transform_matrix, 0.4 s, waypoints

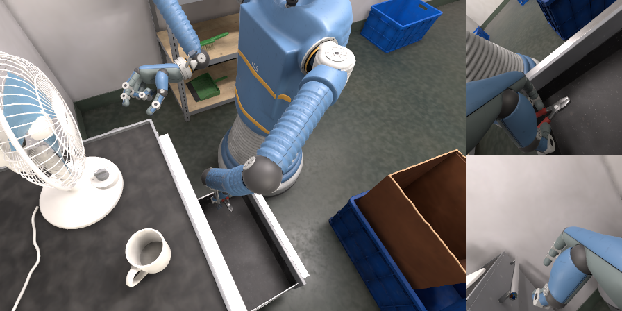R 650 0 728, 68 64 -36, 72 -68 14, 46, tips 26 23 198, 27 120 199, 11 70 118, -19 65 105. L 417 276 189, 25 -12 -96, 97 5 25, 21, tips 29 -42 176, 31 -106 178, 11 -72 102, -19 -69 90. Camera 651 765 1453, -26 -47 -84, -90 44 3
right matrix: 0.150 0.720 0.678 0.650 0.352 -0.679 0.644 0.000 0.924 0.142 -0.355 0.728; gripper: 0.046; thumb: 0.026 0.023 0.198; index: 0.027 0.120 0.199; middle: 0.011 0.070 0.118; ring: -0.019 0.065 0.105
left matrix: -0.014 0.968 0.252 0.417 0.992 0.046 -0.118 0.276 -0.126 0.248 -0.960 0.189; gripper: 0.021; thumb: 0.029 -0.042 0.176; index: 0.031 -0.106 0.178; middle: 0.011 -0.072 0.102; ring: -0.019 -0.069 0.090

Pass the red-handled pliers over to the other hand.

right matrix: 0.002 0.809 0.588 0.583 0.642 -0.451 0.620 -0.017 0.767 0.376 -0.520 0.592; gripper: 0.047; thumb: 0.027 0.025 0.198; index: 0.027 0.125 0.200; middle: 0.011 0.070 0.119; ring: -0.019 0.065 0.106
left matrix: -0.017 0.896 0.444 0.443 0.983 0.096 -0.155 0.158 -0.181 0.434 -0.882 0.293; gripper: 0.006; thumb: 0.032 -0.064 0.168; index: 0.035 -0.085 0.169
